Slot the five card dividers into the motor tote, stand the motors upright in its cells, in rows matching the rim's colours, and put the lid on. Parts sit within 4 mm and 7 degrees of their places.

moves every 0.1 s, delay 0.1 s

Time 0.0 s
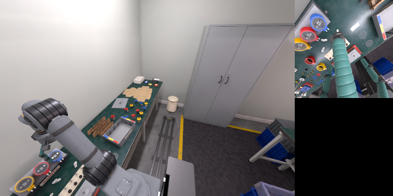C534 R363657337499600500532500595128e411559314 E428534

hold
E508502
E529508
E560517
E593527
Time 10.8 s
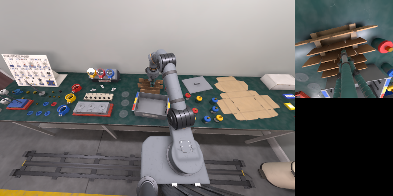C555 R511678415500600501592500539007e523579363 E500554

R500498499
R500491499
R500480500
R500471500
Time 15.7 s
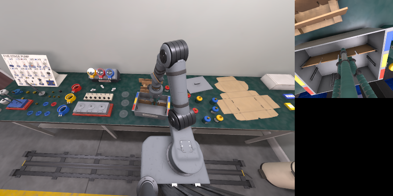C555 R514677365500600500594500534020e524551338 E500554

R500464502500500500510
R501462510
R502467522
R502480536500499500500
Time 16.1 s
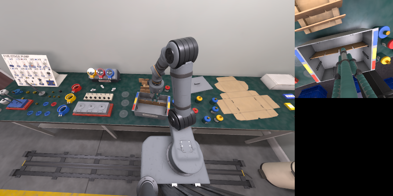C555 R514663368500600501594500534028e529546330 E500554

R502491547501499501500
R503498551501499501500
R503500552501499501500
R503501552502498501500
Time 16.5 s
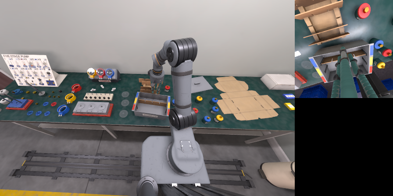C555 R515659385499600501594500535030e529551338 E500554

R502501552502498502500
R503501551
R503501551502499501500
R502502549503498501500
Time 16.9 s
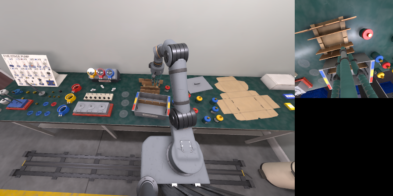C555 R517659407497600502593502537030e530563353 E500554

R501504546503498502500
R501508539
R502512531
R500514519502500500500
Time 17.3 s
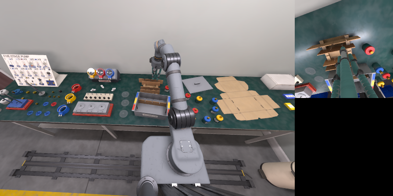C555 R518661427495600503592503539030e529587368 E500554

R500513509
R499507503
hold
hold
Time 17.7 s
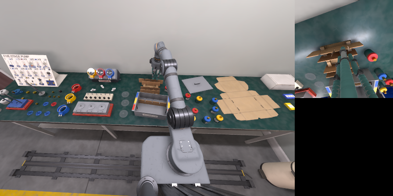C555 R518666430495600504592503539030e529590369 E500554

hold
hold
R500504501
R500510501500500500492
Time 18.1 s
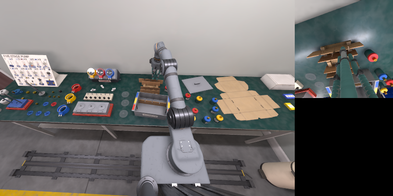C555 R518666431495600505592502539030e529590369 E500554

R499518502
R498524503
R498523503
R499518503500500500478
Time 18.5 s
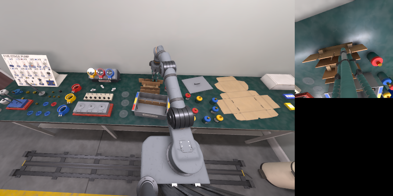C555 R518675432495600505592503539022e528596370 E500554

R500511502
R500507501
hold
hold
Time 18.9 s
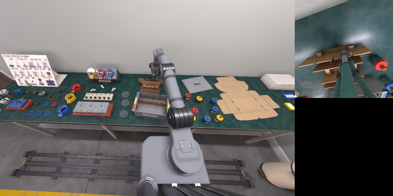C555 R517678432495600505592503539008e528599371 E500554

R500502501
hold
hold
R500496501
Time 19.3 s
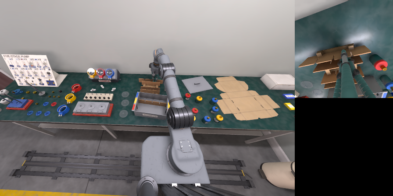C555 R517678432495600505592503539007e528598371 E500554

R500488500
R500476499501500500500
R500467497502500500500
R500458492502500500500
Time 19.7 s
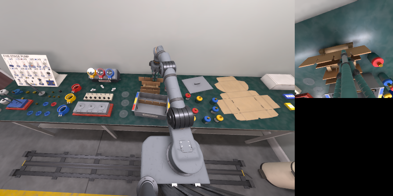C555 R517669432495600506592502539007e528591369 E500554

R500453484
R500460469500501500500
R500472456e510445465
R499486447498501500500e511452462
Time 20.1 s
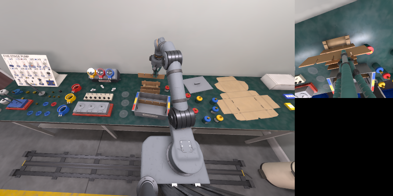C555 R517652420495600509592501538007e531568357 E500554

R501496444e508461463
R500501443497501501500
R499502443496501500500
R500501443496501500500
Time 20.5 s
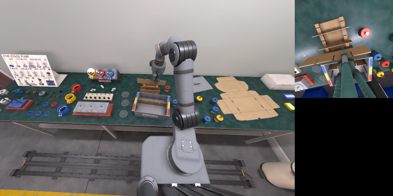C555 R517652396495600507593502537007e534552340 E500554

R500501443497501500500
R499502443497501500500
R499502443497501499500
R499501445496501499500
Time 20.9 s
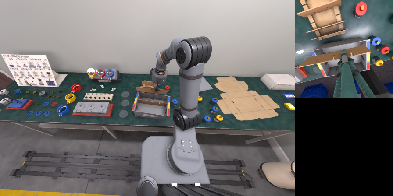C555 R516652372495600505594503535007e536544324 E500554

R500502447496501500500
R500505454497501500500
R500508463
R499511477
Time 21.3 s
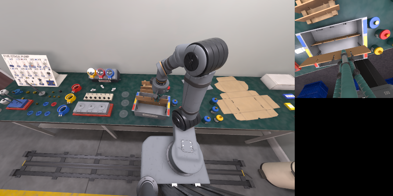C555 R516654352495600502594504534007e538540312 E500554

R499513489
R500509497
hold
hold
